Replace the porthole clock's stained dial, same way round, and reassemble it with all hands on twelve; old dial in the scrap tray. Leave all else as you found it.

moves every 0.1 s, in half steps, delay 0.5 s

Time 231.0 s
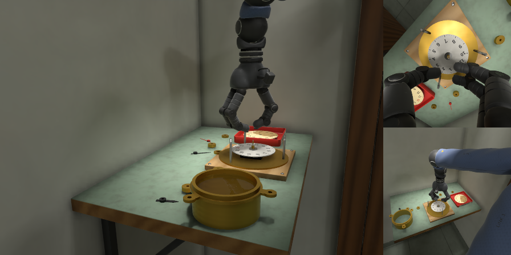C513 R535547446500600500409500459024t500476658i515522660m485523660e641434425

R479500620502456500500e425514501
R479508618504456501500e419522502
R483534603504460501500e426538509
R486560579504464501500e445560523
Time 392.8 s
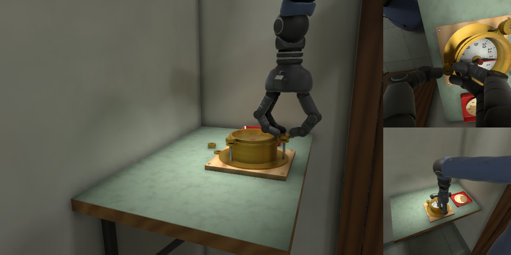C513 R556550425500600500418500558019t500478659i515522661m485517661e661432422

R498498498500406500500
R498498498502404500500
R496498498502402500500e495488493
R496498498500400498500
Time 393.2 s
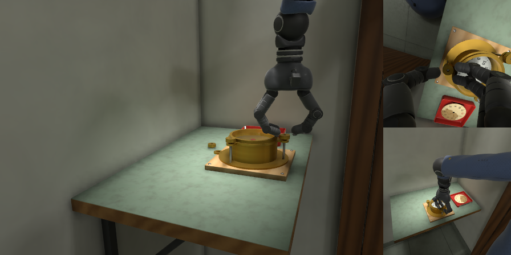C513 R556549425500600500400500501027t500475659i515524661m485523660e661428419

R498496498500398498500e491484489
R498498498500398500500
R498498498500398500500e495484489
R498498498500400500500
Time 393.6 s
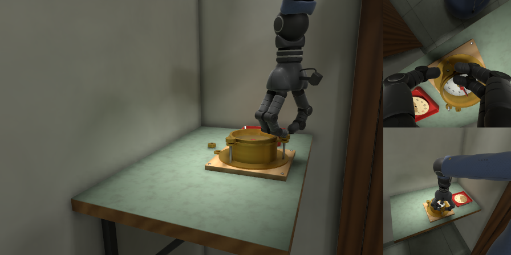C513 R556549425499600500423500436026t500475659i515524660m485524660e660426418

R496496498502398500500e492480487
R499498496502400500500
R497496496500398500500e492482485
R499498496500398500500
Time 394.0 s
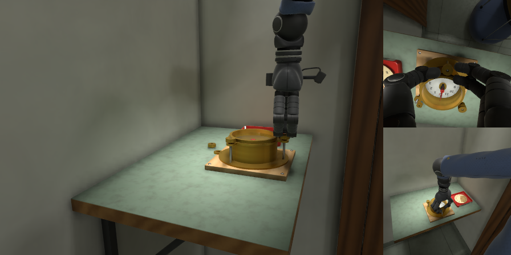C513 R556550426500600500495500400026t500475659i515524660m485524660e659423416

R499498496500400500500e492482487
R501498496500400500500
R499496496502400500500e492480485
R499496496502400500500
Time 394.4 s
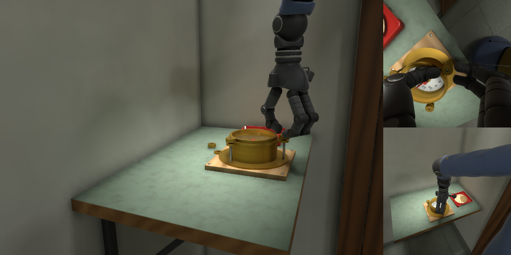C513 R555549425500600500556500417026t500475659i515523660m485524660e657418413

R499496496500398500500e490482485
R500498498500398500500
R500498498500398500500e490482485
R501498496500398500500
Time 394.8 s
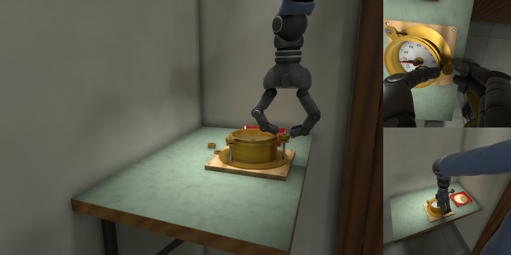C513 R555549425500600500597500475026t500475659i515523660m485524660e655414410

R499496496500400500500e488482482
R500500498502400500500
R500502498502402500500t500503500i500498500m500497500
R500502498500432500500t500506500i500495500m500495500
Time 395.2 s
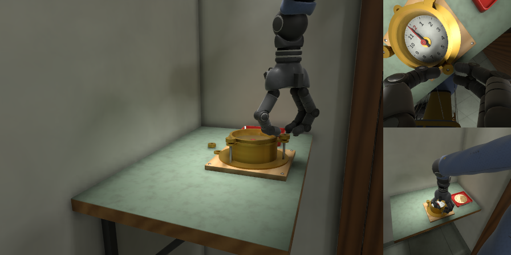C513 R556549425500600500588500547026t500475659i515523660m485524660e653410406

R500500498m500495500e503510510
R500500498t500504500i500495500m500495500e506514513
Rt500503500i500499500m500495500e503510510
Rt500499500i500501500m500495500
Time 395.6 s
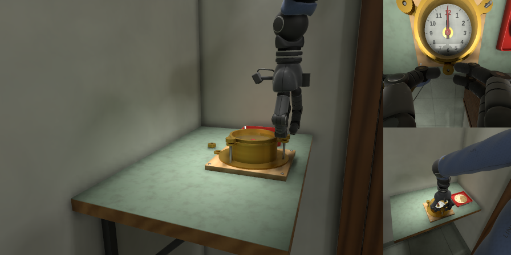C513 R556550425500600500535500594025t500475659i515523660m485523660e650406402

Rt500498500m500495500
Rt500501499i500498499m500498499
Rt500506497i500494498m500495497
Rt500510494i500491496m500492495
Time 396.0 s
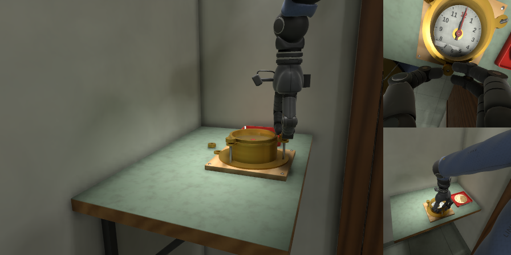C513 R556550425500600500523500597015t500481659i515519660m485517660e651407403

R497498496500512500500t500511493i500489495m500491494
R496498498500548500500t500512493m500490494
R496498498500582500500t500512494
R496498498500598500500e510522519
R496498498500600500500
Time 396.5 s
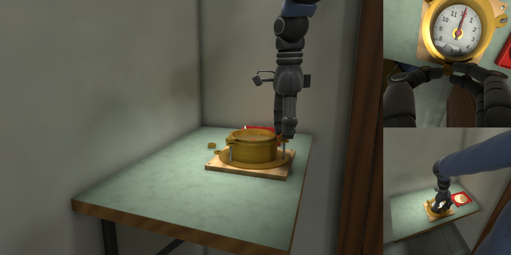C513 R556550425500600500523500597014t500481658i515519660m485515661e651407403

R496498498500602500500
R498498498500602500500e510524519
R498498498500600500500
R498498498500602500500
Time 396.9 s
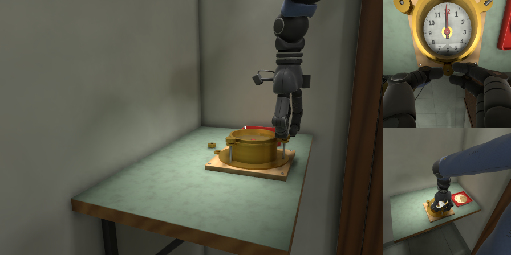C513 R556550425500600500566500575014t500481659i515520660m485515661e653410406

R500498498500602500500e508522517
R500498498500600500500
R500498498500602500500
R500498498498602500500e508524517
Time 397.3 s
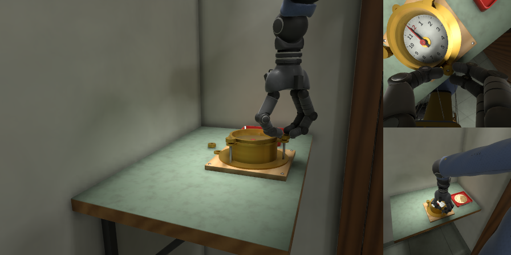C513 R555550425500600500599500511014t500481659i515520660m485515661e655414410

R500498498498600500500
R502498498500602498500
R502498496500600500500e506522515
R502496496500602500500
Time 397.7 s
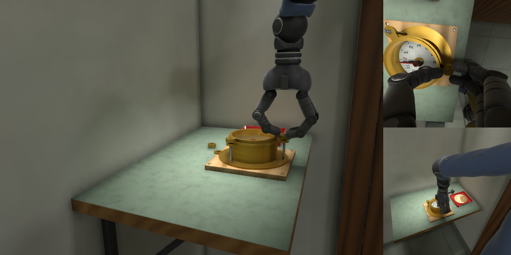C513 R555550425499600501575501434014t500481659i515519660m485515661e657419413

R502496496498604500500e510522515
R502498496498602500500
R502498496500602500500e508520513
R503496494500602500500
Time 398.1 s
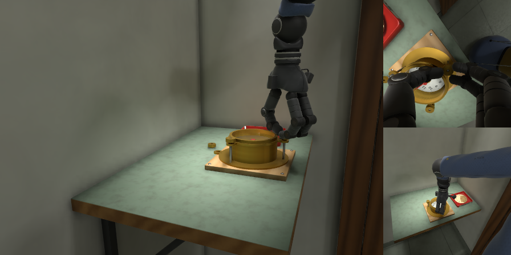C513 R555550426500600501522501402014t500481659i515519660m485515661e658423416

R503496494500602500500
R501498494500602500500e510522513
R501496494500602502500
R501496494500600502500e509520511
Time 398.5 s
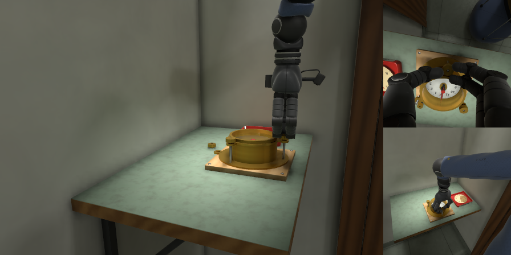C513 R555550426500600500450500413014t500481659i515519660m485515661e659427419

R501496494500600500500
R499496494500600500500e505518511
R499496494500602502500
R499496494500590502500t500508495i500492496m500494496e507518509
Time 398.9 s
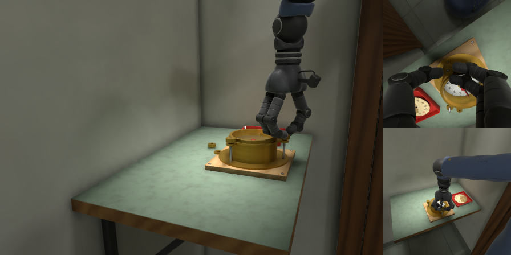C513 R556550426500600501405500470014t500481659i515519660m485515661e661431421

R499496496500554500500t500502499i500498499m500498499
Rt500499500i500501500m500501500
Rt500497500i500503500m500502500
Rt500496500i500505500m500504500
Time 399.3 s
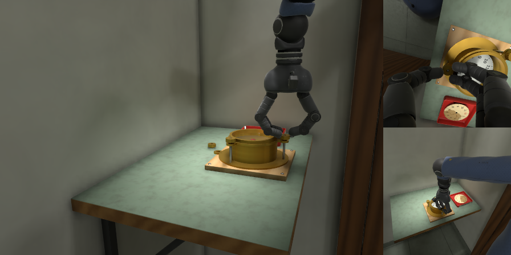C513 R556550425500600500409500541014t500481659i515519661m485515661e662434423

R498492498500500500500t500494500i500506500m500508500
R498488498t500496500i500502500
R499482496m500504499
R501484496
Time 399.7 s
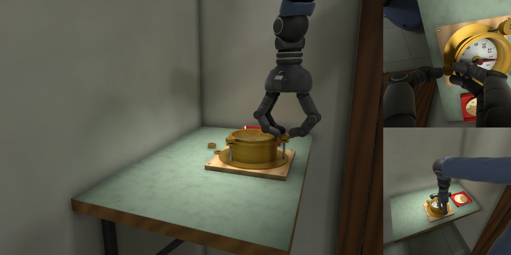C513 R556550425500600500421500561016t500480659i515520661m485516661e662435424

R498488498
hold
R498498498t500501500
hold
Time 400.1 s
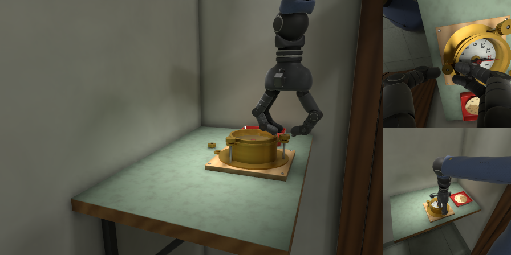C513 R556548425500600500421500561027t500475659i515524661m485523661e662434423

hold
R480488516500492500500t500501500i500499500m500499500e485486494
R459480537500480500500e463474489
R436482560500456500500e438476494
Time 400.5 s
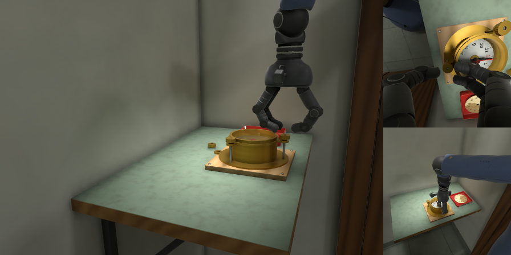C513 R556547425500600500421500561026t500475659i515524661m485524660e662434423

R424494573500432500500e423488502
R424500577500418500500e417494504
R428502572502414500500e419494500
R431502566502414500500e420492496
R431502566502410500500e416492493
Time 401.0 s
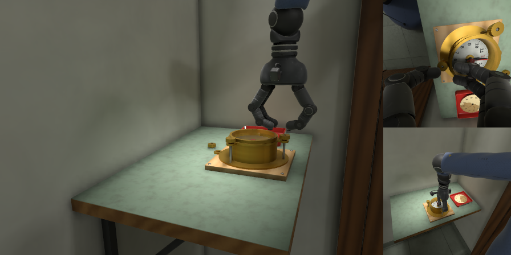C513 R551545430500600500415500553025t500476659i515523660m485523660e655429421

R431506566502410502500e414496491
R433528566502410502500e412508495
R435550564502408502500e407522500
R445564553504418501500e422542512
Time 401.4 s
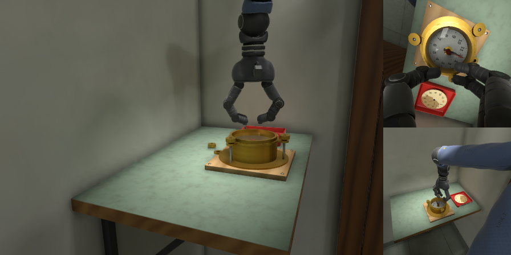C513 R535546447500600499400500497024t500476659i515523660m485523660e636427421

R457568541504434501500e443554523
R473558525502458502500e470556528
R486538512502480502500e489546525
R496518503e500530516
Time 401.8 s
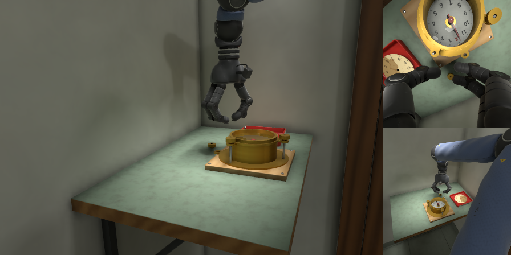C513 R521550461500600499423499436024t500476659i515523660m485523660e617428420

R498506498502498500500e499516510
hold
hold
hold
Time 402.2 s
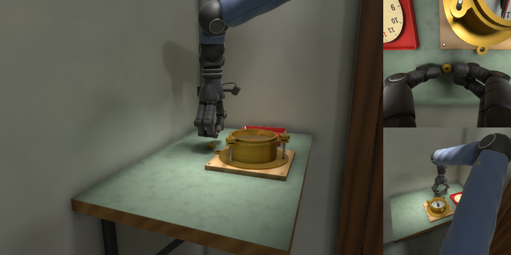C513 R513562469500600499455499411024t500476659i515523660m485523660e609437424

hold
R498508498
R498518498
R498522498
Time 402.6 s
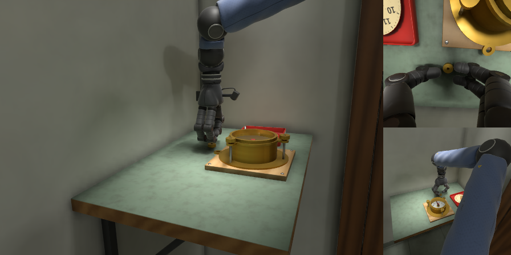C513 R513564469500600500457500410024t500476659i515523660m485523660e609438425

R498518498
R498510498
R498506498
hold
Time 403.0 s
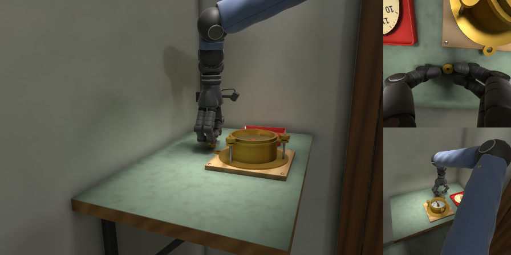C513 R513566469500600500456500410024t500476659i515523660m485523660e609440425

hold
Rt500504500i500495500m500496500
Rm500495500
Rt500504500i500494500m500495500
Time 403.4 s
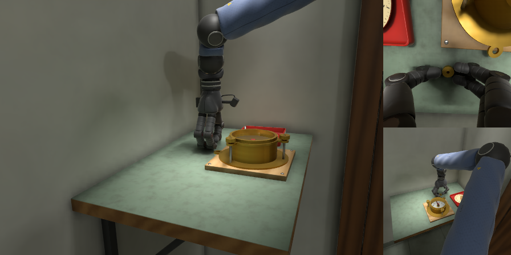C513 R513569469500600500456500410024t500476659i515523660m485523660e609442426

Rt500499500i500499500m500495500
Ri500500499m500498500
Rt500501498i500498498m500499499
Rt500505497i500496498m500499498
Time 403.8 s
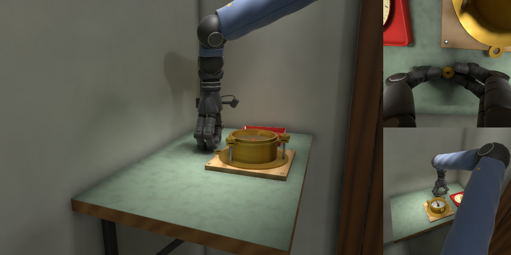C513 R513570469500600500456500410019t500479659i515520661m485520660e609442426

hold
Rt500504499m500498499
R501492496
R500486498i500496499
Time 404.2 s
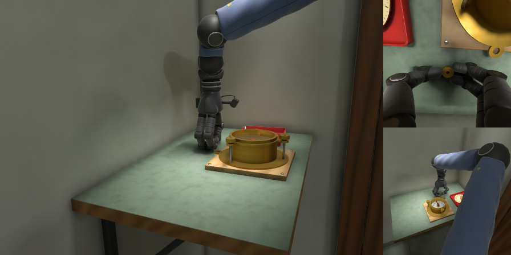C513 R513570469500600500456500410018t500478659i515519660m485517660e609442426

R498480498
R498478498
R498482498
R500486498
